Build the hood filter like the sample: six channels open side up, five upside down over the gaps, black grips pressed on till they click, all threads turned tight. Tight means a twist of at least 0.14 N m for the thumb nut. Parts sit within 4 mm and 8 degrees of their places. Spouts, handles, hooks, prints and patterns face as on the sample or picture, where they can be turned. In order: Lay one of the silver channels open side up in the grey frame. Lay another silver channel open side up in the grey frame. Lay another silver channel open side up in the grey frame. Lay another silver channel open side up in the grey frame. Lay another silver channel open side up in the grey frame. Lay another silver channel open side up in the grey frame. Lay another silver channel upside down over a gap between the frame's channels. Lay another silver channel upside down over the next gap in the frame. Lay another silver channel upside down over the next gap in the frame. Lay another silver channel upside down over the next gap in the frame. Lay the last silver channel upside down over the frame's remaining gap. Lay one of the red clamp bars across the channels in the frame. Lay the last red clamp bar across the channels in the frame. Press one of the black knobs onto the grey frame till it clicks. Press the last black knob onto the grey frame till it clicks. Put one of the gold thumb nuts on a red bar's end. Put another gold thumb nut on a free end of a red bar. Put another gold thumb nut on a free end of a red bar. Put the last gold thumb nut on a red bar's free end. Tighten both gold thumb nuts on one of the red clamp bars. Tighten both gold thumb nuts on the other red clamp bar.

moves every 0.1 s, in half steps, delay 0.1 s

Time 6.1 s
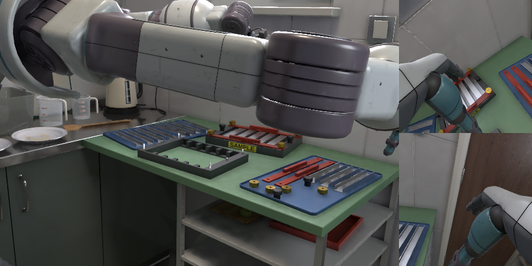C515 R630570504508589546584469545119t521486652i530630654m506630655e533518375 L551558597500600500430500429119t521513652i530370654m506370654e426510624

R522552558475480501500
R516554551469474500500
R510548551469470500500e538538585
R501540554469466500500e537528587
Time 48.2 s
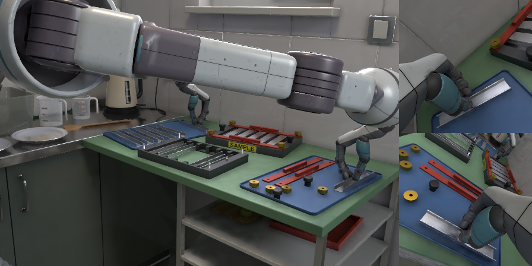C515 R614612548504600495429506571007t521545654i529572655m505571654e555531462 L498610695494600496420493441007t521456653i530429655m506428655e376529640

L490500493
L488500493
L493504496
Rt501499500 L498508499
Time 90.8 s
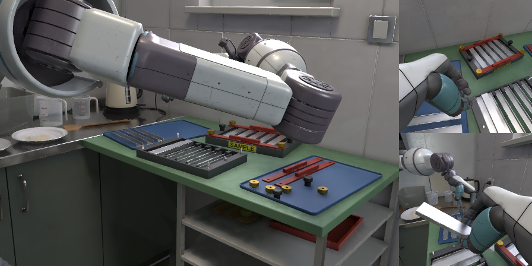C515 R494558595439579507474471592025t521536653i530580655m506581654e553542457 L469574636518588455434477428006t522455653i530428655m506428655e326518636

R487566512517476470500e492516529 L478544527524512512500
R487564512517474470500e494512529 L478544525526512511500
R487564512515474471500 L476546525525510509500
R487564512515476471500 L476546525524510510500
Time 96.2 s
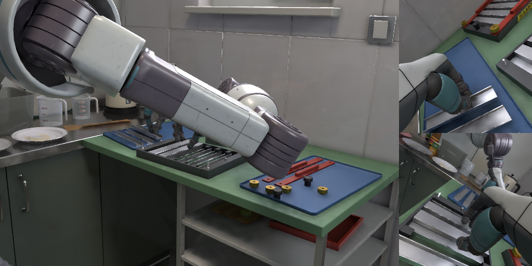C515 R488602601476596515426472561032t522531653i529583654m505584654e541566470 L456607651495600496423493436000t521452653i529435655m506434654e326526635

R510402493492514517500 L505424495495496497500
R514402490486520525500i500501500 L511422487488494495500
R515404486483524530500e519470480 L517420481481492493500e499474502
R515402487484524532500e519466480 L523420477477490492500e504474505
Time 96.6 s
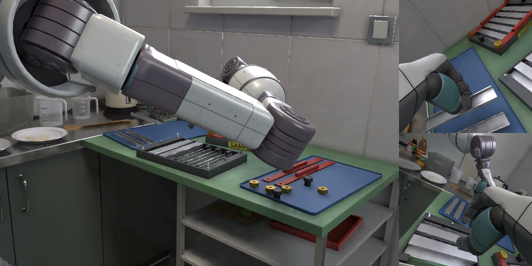C515 R489582599466593512436468570034t522531653i529585654m505585654e544560468 L458592649498600491425492434000t521452653i529435655m506434654e324522635

R517404487484524532500 L526420474475488491500e505476505
R515404486484524532500 L527422472472488489500
R517404485483526530500 L527422470470488488500
R517410487483526530500 L527422470470486488500
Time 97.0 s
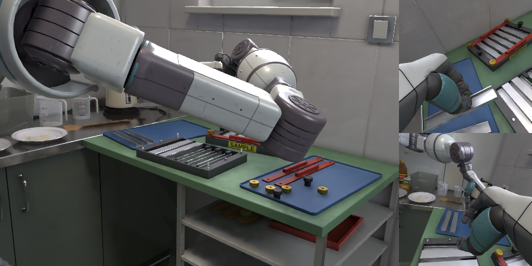C515 R492562596449586509457466584034t522531653i529585654m505585654e548554464 L463576643506596473430485430000t521452653i529435655m506434654e325517636

R515436487484524532500 L527422470471486487500
R515466486484524532500e506490463 L527424470471488487500
R517490485484524532500 L527424470471488487500
R518498483483526530500 L527424470470486488500
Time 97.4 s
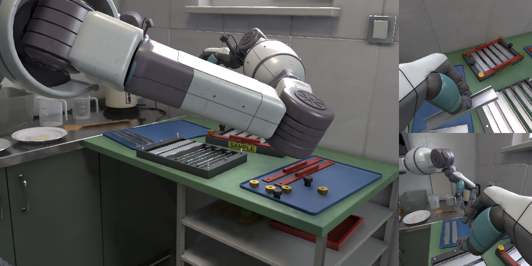C515 R494550594434574509479470593034t522531653i529585654m505585654e550550458 L469560636518588456435477428000t521452653i529435655m506434654e326515637

R514506484481524530500 L526432468470486488500e507488502
R514504484483524530500 L526440468471488487500e507488502
R515506486484524532500 L526456468471488487500
R514508484484526532500 L526472468470486488500m500505498
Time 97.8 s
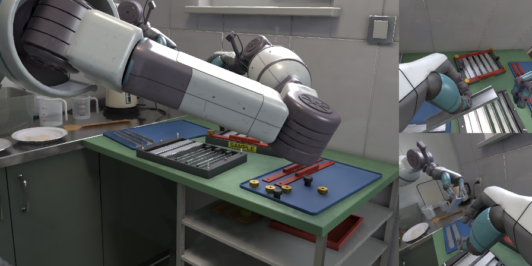C515 R497550591422561513501480598034t522531653i529585654m505585654e550550449 L475546629530576442439468427000t521452653i529436655m506434654e327513637

R514506484483526530500 L527486470470486488500
R514504482483524530500 L526496468471486487500
R512506482483524530500 L526506468471488487500
R512506482483524530500e501484452 L526506468471488485500
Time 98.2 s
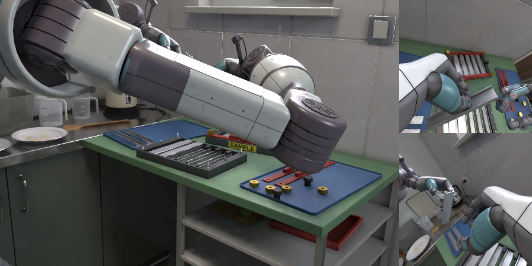C515 R499551588413545521521494598034t522531653i529585654m505585654e550551439 L481543621542560432443459429000t521452653i529436655m506434654e328515637

R512504482483526530500 L526506468471486487500
R514502482483526530500 L526504466471486487500
R512502482483524530500 L527504463471486487500
R512504482483524530500 L528506465471486487500e502514499
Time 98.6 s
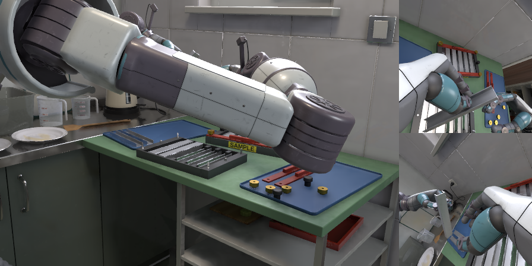C515 R502551585410529533537512592034t522531653i529585654m505585654e550547430 L487543615553541426445450433000t521452653i529436655m506434654e328519637

R512506482483524530500 L528508465471486487500
R512504482483526530500 L528506465471488485500
R510504483483524530500 L527508463470488488500
R509502481483524530500 L528506465471486487500
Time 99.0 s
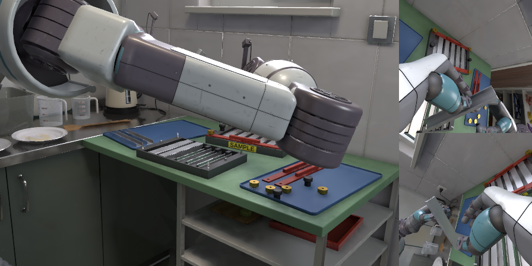C515 R504551582412515546548531582034t522531653i529585654m505585654e550542421 L493544607563521425446442439000t521452653i529436655m506434654e329523637

R510504483483524530500 L530506465474488489500
R509502481483526530500 L529504463478490489500
R510502483483526530500 L530502465484492494500
R510502483483524528500e499466475 L528502467491494496500e531508506
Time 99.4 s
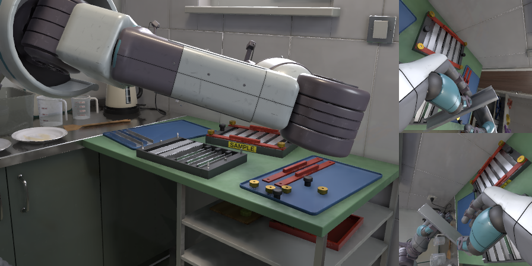C515 R506551579419504559553550569034t522531653i529585654m505585654e550536415 L500544600569503428446436445000t521452653i529436655m506434654e333528637

R506502486486520525500e499476482 L525500472
R506502490488514518500 L519500480
R502502493494508510500 L512500490
hold
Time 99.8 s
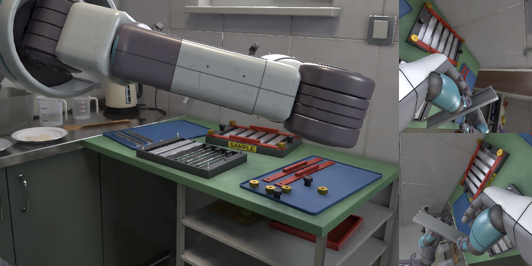C515 R508551576427498569552564557034t522531653i529585654m505585654e550531411 L504544595571501429447435446000t521452653i529436655m506434654e338530638

hold
R497500503
R488498510498504494500e501514510
R477498515499510488500e499534517
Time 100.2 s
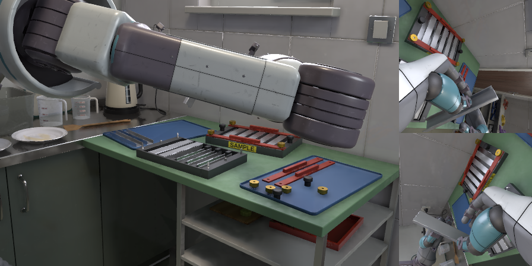C515 R508551576428498569552564556034t522531653i529585654m505585654e549531410 L505544595571501429447435446000t521452653i529436655m506434654e339530638

R474496520501510489500e498542521
R479498520e498534523
R483498519e501522525
R486502516500502500500e502516522
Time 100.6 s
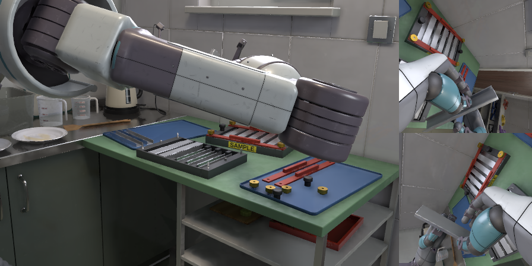C515 R503550580431502573558561554034t522531653i529585654m505585654e549538414 L505544595571501429447435446000t521452653i529436655m506434654e339530638

R487502514
R491500511
R493500506
hold
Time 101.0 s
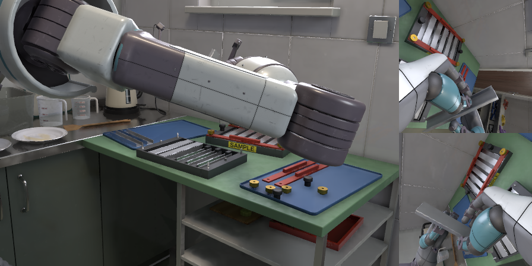C515 R501551583432502573559561553034t522531653i529585654m505585654e550540418 L505544595571501429447435446000t521452653i529436655m506434654e339530638

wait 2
Rt500502500i500499500m501498500
Rt500504500i500496500m501496500
Rt500504500
Rt499504500i500496500m500496500
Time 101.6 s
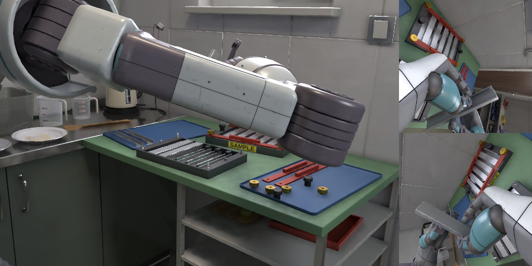C515 R501551583432502573559561553028t522534653i529582654m506582654e550541418 L505544595571501429447435446000t521452653i529436655m506434654e339530638

Rt500501500i500501500m500501500
Rt500504499i500499500m500500499
Rt501508498i500496499m500499499
Rt501509498m500497499
Rt501509498i500494498m500496499
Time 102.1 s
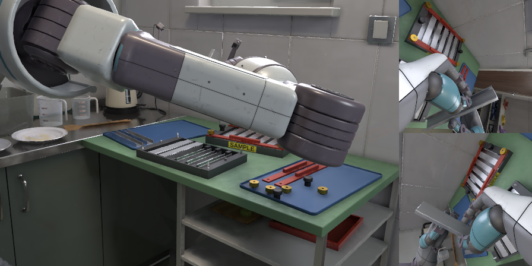C515 R501551583432502573559561553026t522535653i529581654m506582654e550541418 L505544595571501429447435446000t521452653i529436655m506433654e339530638

Rm500496499
hold
Ri500495499
hold
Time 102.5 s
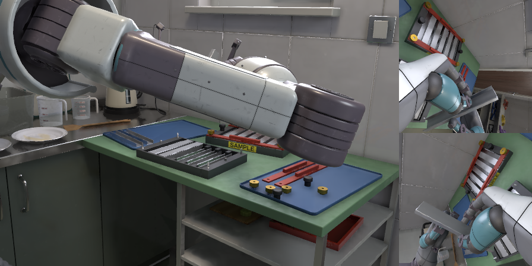C515 R501551583432502573559561553025t522536653i530580654m506581654e550541418 L505544595571501429447435446000t521452653i529436655m506433654e339530638

Lt503484494i500511496m500504498
Lt501493498i500505498m500502499
Lt500501500i500500499m501500500
Li500499500m500499500
Lt500501500
Li500499500m500499500
Lt500502500i500499500m500498500
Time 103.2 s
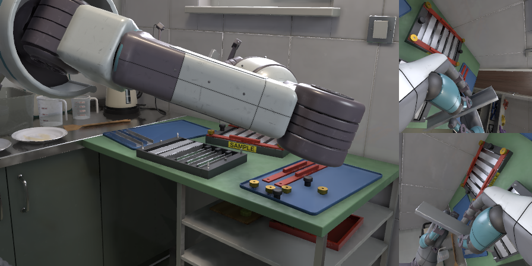C515 R501551583432502573559561553025t522536653i530580654m506581654e550541418 L505544595571501429447435446001t521454653i529433655m506432655e339530638

Lt500503500i499497500m500496500
Li499497500m500497500
Lt500501500i500498500
Lt500499500i501497500
R507498494 L495500505
